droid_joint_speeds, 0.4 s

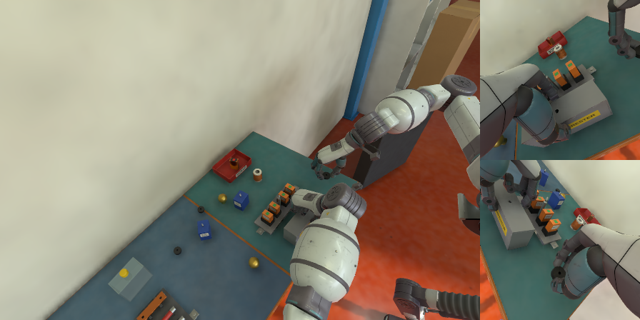R joints 130 78 -84 136 -106 67 -138, 594 -258 71, 0 0 -100, 94 34 0, 21, tips 21 36 153, 33 79 154, 8 77 154. L joints 129 33 -85 128 59 -86 79, 625 -51 65, 0 0 -100, -96 27 0, 28, tips 21 -24 153, 23 -90 155, 9 -54 86. Torso joints 273. Base. Camera 555 453 923, 35 -57 -74, -90 -42 -10

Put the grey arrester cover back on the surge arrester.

[0.00, 0.00, 0.00, 0.00, 0.00, 0.00, 0.00, 0.95, 0.000, 0.000, 0.000, 0.000, 0.000, 0.000, 0.000, 0.000, 0.000, 0.18, -0.02, 0.15, -0.07, 0.28, -0.08, -0.08, 0.89, 0.000, 0.000, 0.000, 0.000, 0.000, 0.000, 0.000, 0.000, -0.010, 0.001, 0.000, 0.000, 0.000]
